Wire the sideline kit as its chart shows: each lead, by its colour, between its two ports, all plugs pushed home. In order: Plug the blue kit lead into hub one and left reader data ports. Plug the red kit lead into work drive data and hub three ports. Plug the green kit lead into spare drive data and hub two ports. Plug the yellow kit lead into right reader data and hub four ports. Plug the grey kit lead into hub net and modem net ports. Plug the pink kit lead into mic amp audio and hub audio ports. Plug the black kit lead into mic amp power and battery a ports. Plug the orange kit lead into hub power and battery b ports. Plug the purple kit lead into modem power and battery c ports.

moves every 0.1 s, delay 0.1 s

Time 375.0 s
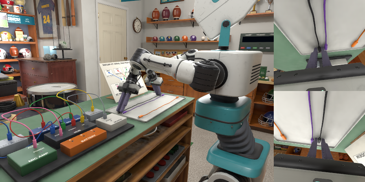C513 R548593604534581548418500558016e596516561 L478593503468580450584500446015e508515466

R500502500500500500484 L500502500500501499485
hold
hold
hold
hold
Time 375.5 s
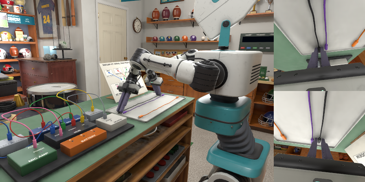C513 R548593604534581548418500558016e596516561 L478593503468581450584500445010e508515465

hold
R500502500
hold
hold
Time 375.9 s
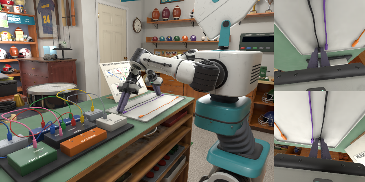C513 R548593604534581548418500557010e596516561 L478593503468581450584500445010e508515465

hold
R499492499498500501500 L501494500501500499500
R498481497496501503500 L501486501503499498500
R495469492493504505500 L500477503505499497500e496480490
R491463487491507507500 L500472504507499495500
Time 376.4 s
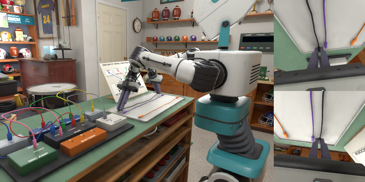C513 R547588603532584545419500558010e597514562 L478589503469583453584500446010e507513464

R486457482489511509500 L497468505510497493500
R483455476488515511500 L495466506513496491500
R482454472488517513500 L493465507515495490500
R484457471489517513500 L492464508516495490500
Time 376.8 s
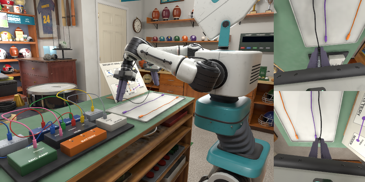C513 R541569594525594524431500573010e597507560 L477575506480592467586500449010e503503456

R486464472491519512500 L492464509516495491500
R486472473493521511500 L492466510516494491500
R484479474495522509500 L491470510516493492500
R483484476496522508500 L490473511516492493500
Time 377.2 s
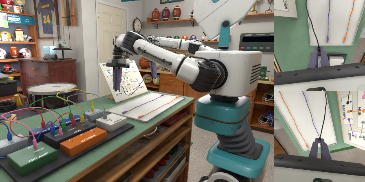C513 R535554582512599506456500590010e598500558 L473560510495599490590500457010e498498446

R479485479497523509500e499490495 L489476512516490493500
R477485480498523509500 L488478512515489494500
R478485479499523509500 L488480513515488495500
R480486479500523509500 L488481513515488496500
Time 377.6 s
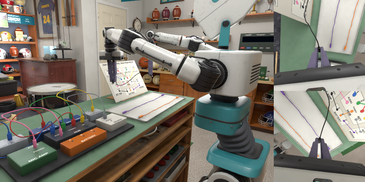C513 R526548572501600500489500599010e597497556 L468549514504599513596500471010e495496439

R484487481500520508500 L490482511514490497500
R488489484500516507500 L492485509511492498500
R493494490500510504500 L495492505506495499500
hold
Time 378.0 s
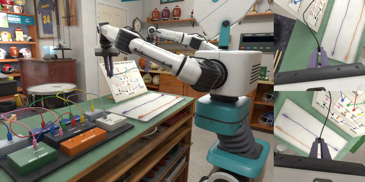C513 R520542564489599502517500598010e600492555 L464542519505595532599500486010e493496432

L500500501501500500500
hold
hold
hold
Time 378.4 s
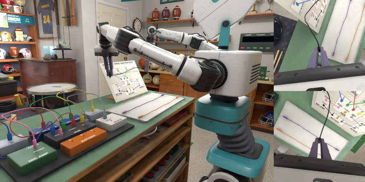C513 R519542564489599502518500598010e599492555 L464542519505594533599500486010e493496431

L500501500
L500502500
L500502500
hold
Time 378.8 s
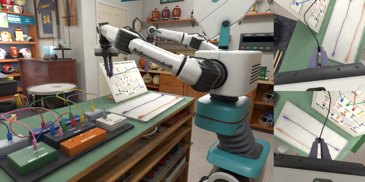C513 R519542564489599502517500598010e599492555 L464543519505594533599500486010e493496431

hold
hold
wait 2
B500500503
B500500510
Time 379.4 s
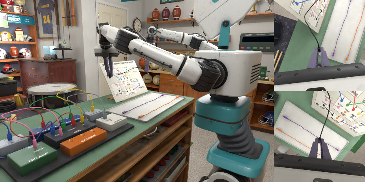C513 R519542564489599502517500598010e599492555 L464543519505594533599500486010e493496431

B500500520
R499500499 L499500499 B500500532
B500500542
L499500498 B500500551
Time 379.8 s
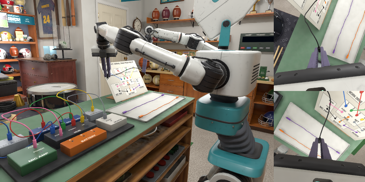C513 R513542559489599501512500599010e593492554 L460543511503594533600500491010e494496424

R499499499 B500500559
B500500566
B500500572
L500500499 B500500576
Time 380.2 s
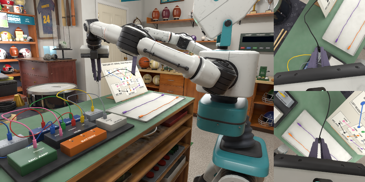C513 R492542536490599499491500600010e569492547 L450543478496594533599500512010e502496397

R500500500500500501500 B500500578
B500500579
B500500578
B500500576
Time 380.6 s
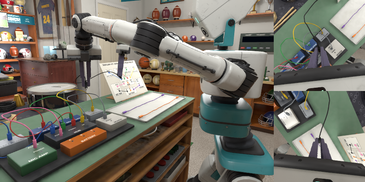C513 R476542510489599497471500596010e552492538 L447543444489594532595500532010e513496378

B500500572
B500500567
B500500560
L500500501 B500500553
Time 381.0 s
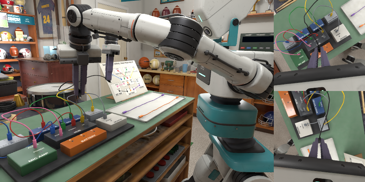C513 R466542478491599495451500587010e533492523 L452543408483594529585500552010e530496358

B500500544
R500500501 L500500501 B500500534
B500500523
L500500502 B500500512
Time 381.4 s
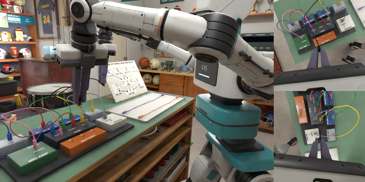C513 R463542458491599493439500579010e523492511 L458543386479594526577500563010e543496348

R500500502
hold
hold
hold
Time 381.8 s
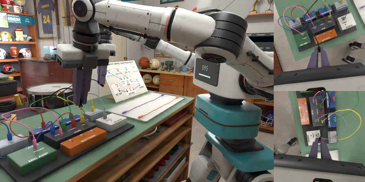C513 R462542455491599493438500578010e522492510 L460543384478594525576500565010e545496347

hold
R499503491498505503500 L485508499505497505500
R498506482496511506500 L469516497511493509500
R497507474495515508500 L457523495515491513500
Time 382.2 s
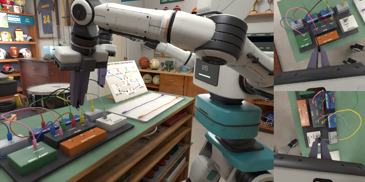C513 R462543453488599491442500581010e522492510 L455545384473592529574500567010e545498346

R496508471495517509500 L451526494516490516500
R496509470495518510500 L451528495516489517500
R497509470496518510500 L456530496514490517500
R497509470497518510500 L467534498512493515500
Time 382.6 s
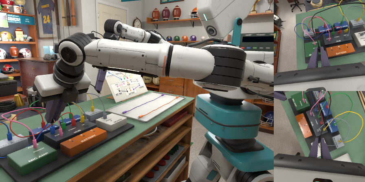C513 R461547439470595490468500595010e523491508 L433558381447573543562500578010e543515340

R496508470497518510500 L479538501509496512500
R497508473498516510500 L488537502507498509500
R498506479499513508500 L493531503505499507500
R499503488499508505500 L497518502
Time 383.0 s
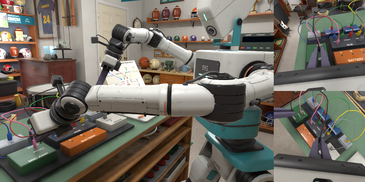C513 R460551428457590496489500599010e524489499 L427572381436561548560500580010e544526338

hold
hold
hold
hold
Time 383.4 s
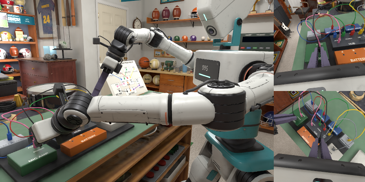C513 R460551426454589497494500600010e524489496 L427575382435559548559500581010e545529337

hold
hold
L500499501
hold
hold
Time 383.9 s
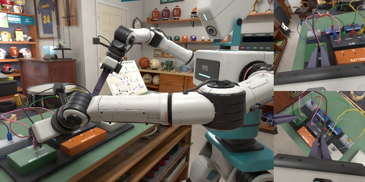C513 R460551426454589497494500600010e524489496 L427575382435559548559500580010e545529337

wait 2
L501501500
L501503500500500501500
L500505500
L500506500
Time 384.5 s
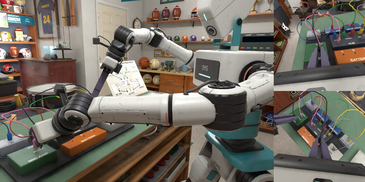C513 R460551426454589497494500600010e524489496 L427576382435558548559500580010e545530337

L500505501
L500505500
L500505500
L500505500
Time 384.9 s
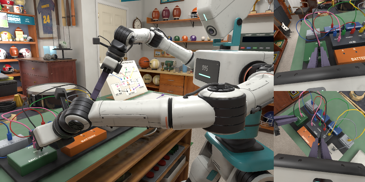C513 R460551426454589497494500600010e524489496 L427578382434558548559500580010e545531337

L500506500
L500507500
L500508499
R499501500 L500510499
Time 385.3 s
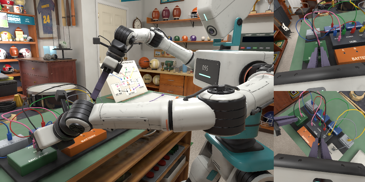C513 R460551426454589497494500600010e524489496 L427579382434557548559501580010e545532337

L500511499
L500513500
L500513500
hold
